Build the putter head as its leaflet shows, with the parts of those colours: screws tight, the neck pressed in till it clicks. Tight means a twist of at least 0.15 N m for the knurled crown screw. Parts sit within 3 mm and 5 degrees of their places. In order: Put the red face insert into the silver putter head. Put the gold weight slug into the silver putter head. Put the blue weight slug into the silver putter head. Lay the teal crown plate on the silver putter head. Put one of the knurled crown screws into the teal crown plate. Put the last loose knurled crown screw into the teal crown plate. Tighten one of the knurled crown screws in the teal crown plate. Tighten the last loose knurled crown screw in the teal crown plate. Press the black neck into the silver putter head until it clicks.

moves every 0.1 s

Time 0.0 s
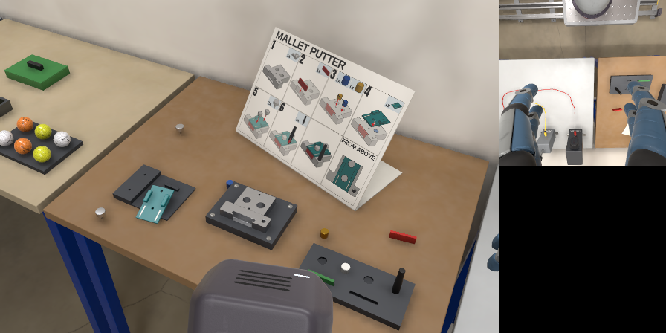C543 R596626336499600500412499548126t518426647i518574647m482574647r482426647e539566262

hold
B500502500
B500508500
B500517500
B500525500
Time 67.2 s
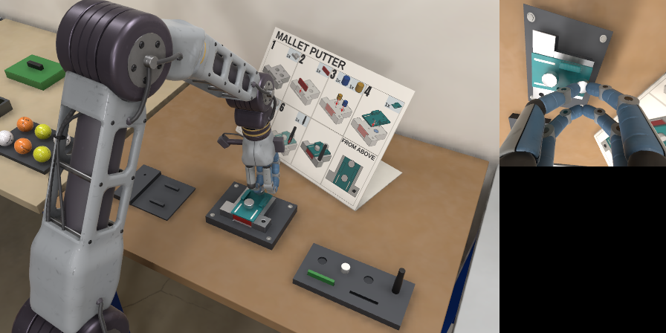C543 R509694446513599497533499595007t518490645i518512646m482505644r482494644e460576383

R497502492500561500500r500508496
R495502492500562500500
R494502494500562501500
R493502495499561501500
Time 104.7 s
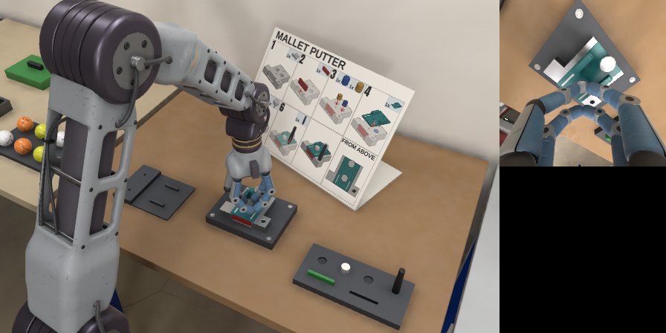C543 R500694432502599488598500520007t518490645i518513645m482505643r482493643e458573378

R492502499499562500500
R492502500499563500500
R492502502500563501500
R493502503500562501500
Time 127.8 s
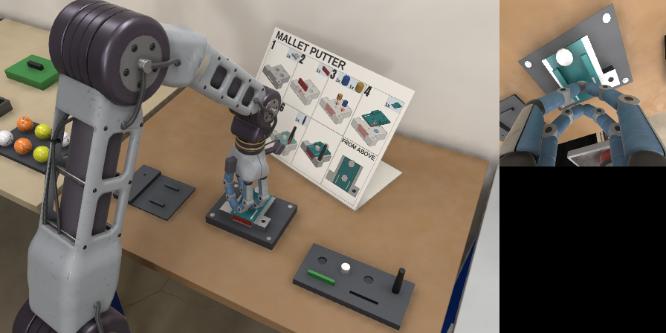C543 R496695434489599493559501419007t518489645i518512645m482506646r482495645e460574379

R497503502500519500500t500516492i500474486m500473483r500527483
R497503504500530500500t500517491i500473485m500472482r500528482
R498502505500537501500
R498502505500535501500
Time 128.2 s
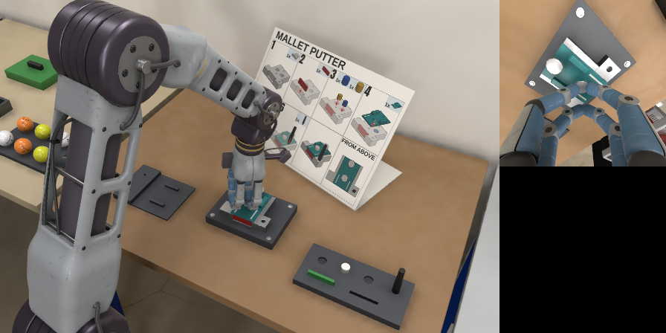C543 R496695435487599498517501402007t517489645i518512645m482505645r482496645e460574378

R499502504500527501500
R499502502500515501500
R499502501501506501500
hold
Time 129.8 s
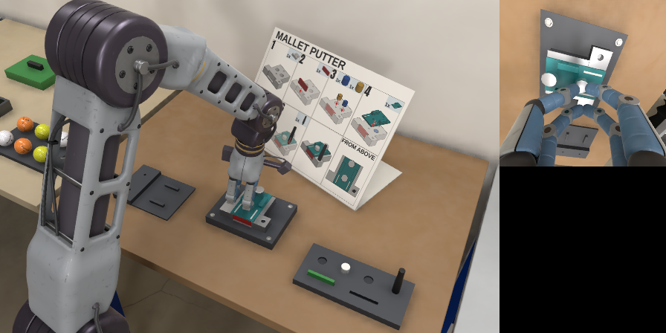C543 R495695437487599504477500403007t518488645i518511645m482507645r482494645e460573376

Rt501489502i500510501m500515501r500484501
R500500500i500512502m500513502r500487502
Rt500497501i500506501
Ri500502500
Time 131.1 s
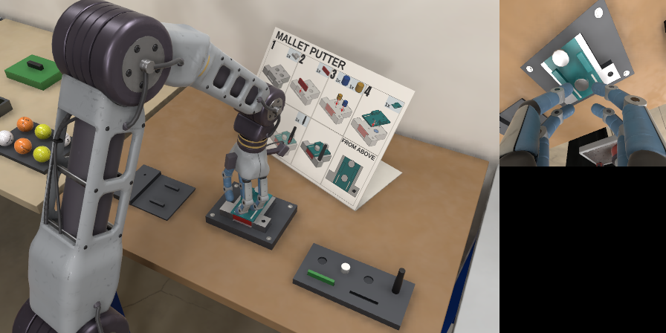C543 R496694434485599493548501412026t518479647i518521646m482521647r482479646e461574379

R505500495499445501500
R505500496498444501500
R506500498498444500500
R506499500498445500500
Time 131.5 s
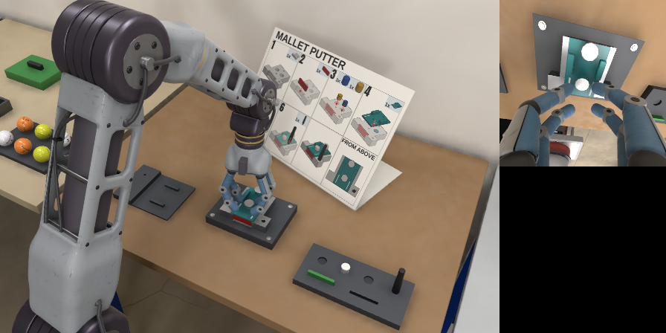C543 R499694432497598482599500483026t518479647i518521646m482521647r482480646e460575381

R506499501498445500500
R507500501498445499500
R506500502499444499500
R505500504499444499500
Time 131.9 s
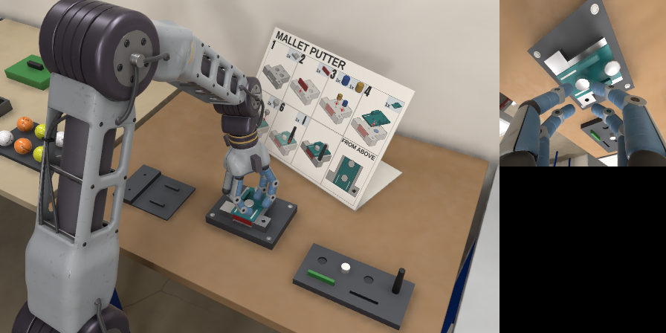C543 R502694433512598483581500559026t518479647i518521646m482521647r482480646e457574380

R504499505499445499500
R503500506499447499500
R502501505500454499500
R501503504500464500500
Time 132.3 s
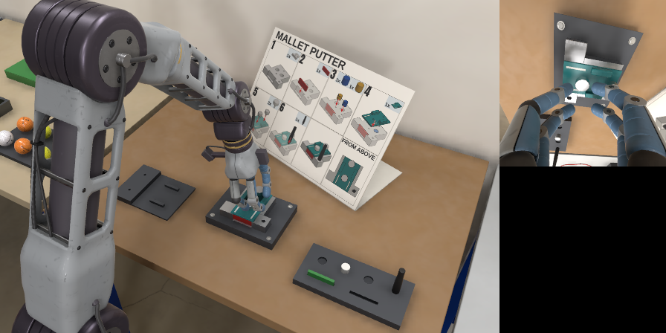C543 R503694435522597496523499597026t518479647i518521646m482521647r482480646e454572377

R501506502500480500500
R500508501500493500500
R499506500
hold
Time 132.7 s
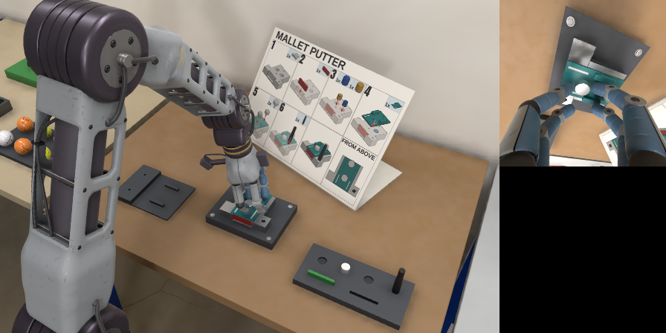C543 R503696436522597498511500599026t518479647i518521646m482521647r482480646e454572377

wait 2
R501500500t500505500i500497500m500496500r500503500
R501501500t500506500i500496500m500495500r500505500
Rt500506499i500496500m500495500
Rt500501499i500496500m500495500r500505500
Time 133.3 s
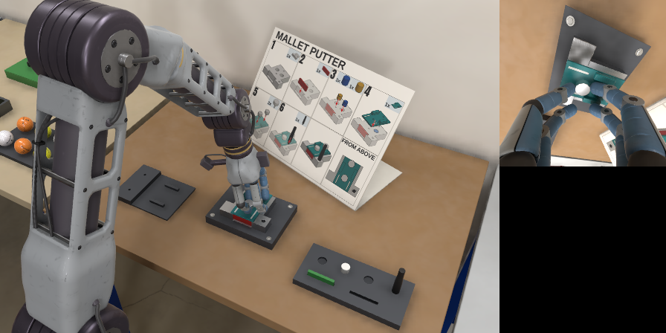C543 R504696436522598498512500599020t518483647i518519647m482517647r482484646e455572377

Ri500501500m500495500r500505500
R500500500500501500500m500495500r500505500
R500500499500508500500t500506498i500492497m500493497r500507497
R500500499500516500500t500518493i500474489m500478488r500521489
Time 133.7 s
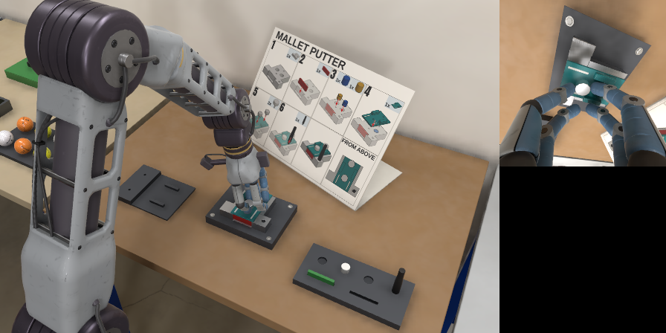C543 R504696435522598497516499599020t518483646i518519646m482511646r482489646e455572377

R500501498500520500500t500528486i500461478m500466477r500533478
R499500498500521500500t500531483i500459475m500467477r500532477
R499500498500521500500t501531482
R499500498500521500500
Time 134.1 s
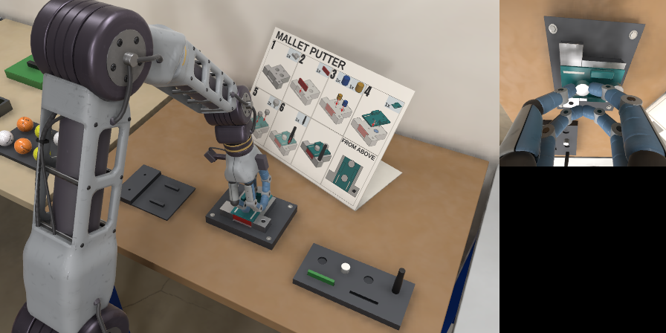C543 R503697434520598491544500590015t517484646i518516646m482504642r482495643e455573379

R499500498500521500500
R500500498500519500500
R500500499500512500500
hold
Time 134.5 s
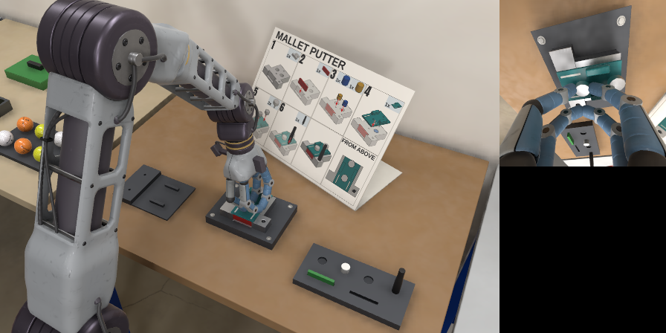C543 R503697434517598486563500577015t518485646i518516646m482504642r482495643e456574381

R501500499500502500500
hold
Rt501524488i500468483m500476485r500525485
Rt500508497i500488496m500491496r500509496
R501499499t500499500i500500501m500500501r500500501
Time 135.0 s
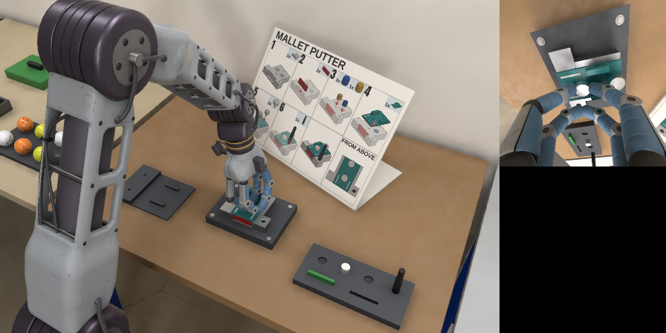C543 R503697434517598486565500576016t517484646i518516646m482505643r482495643e456574381

Ri500501500m500501500r500499500
hold
Rt500500499i500500499m500500499r500500499
Rt500498499i500502499m500502499r500498499
Rt500497500i500503500m500503500r500497500
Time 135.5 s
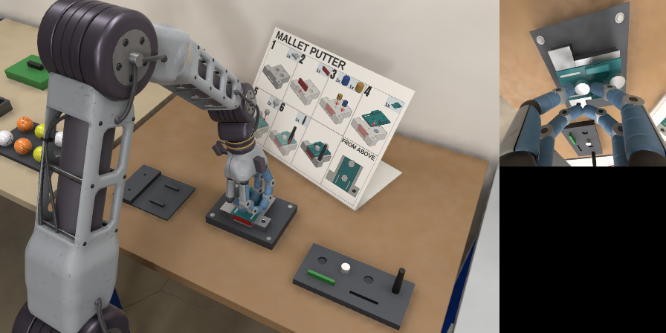C543 R503696433517598486565500576021t517481646i518519646m482507643r482492643e457574381

Rt500497500i500503500m500502500
Rt500499500i500502500m500506501r500494501
Rt501500500i500500501m500509502r500492502
R500498500t501499501i500501501m500511503r500490503
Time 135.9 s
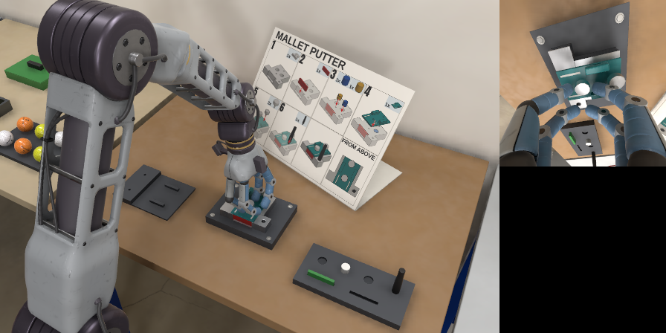C543 R503696433517598486565500576026t518479646i518521646m482513644r482487644e456574381

R500490500t501495500i500504500m500512502r500489502
R502479499501500500500i500505500m500509502r500491502
R509467495502500501500t500496500i500504500m500506501
R518462488502499502500
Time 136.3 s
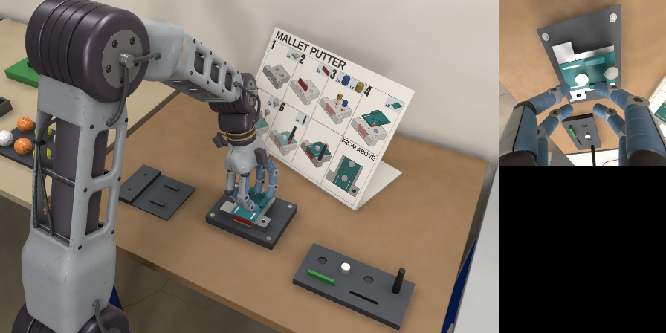C543 R503690433517598487565499576034t519475646i518525646m482524646r482477646e455572376

R530469480502499503500m500502500r500498500
R539482473502500503500
R545493469502500503500
R546498468502499503500
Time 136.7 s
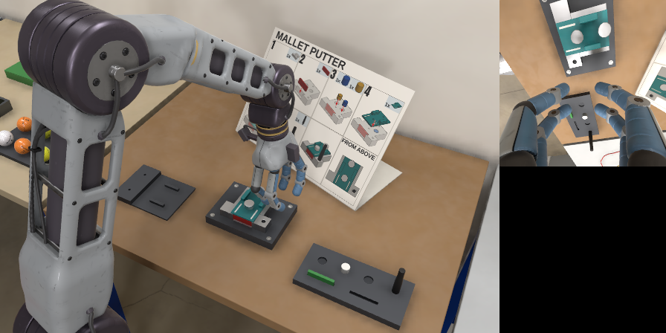C543 R519679422512599491565499576036t518474646i518526647m482526647r482474647e457570368

R547500468502499503500
R547500468502499503500
R546501468502500503500
R546501468502500502500
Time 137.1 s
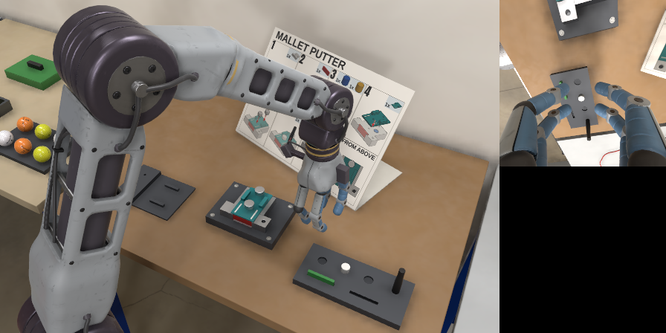C543 R538679409507600495564500577036t518474646i518526647m482526647r482474647e467572365

R546500468502499502500
R546500468502499503500
R547500468502500503500
R546501468502500502500
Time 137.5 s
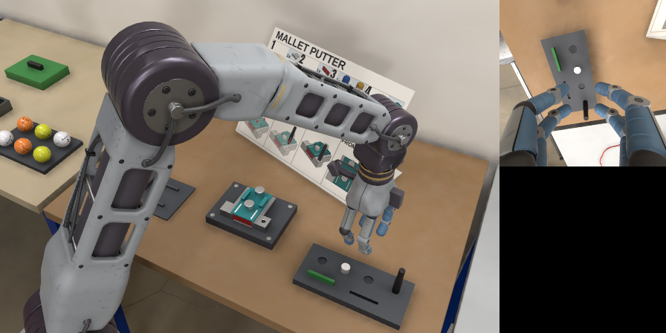C543 R557679396502600498563500578036t518474646i518526647m482526647r482474647e479576362

R545503469502499502500
R541506472502499502500
R530511479
R517514488
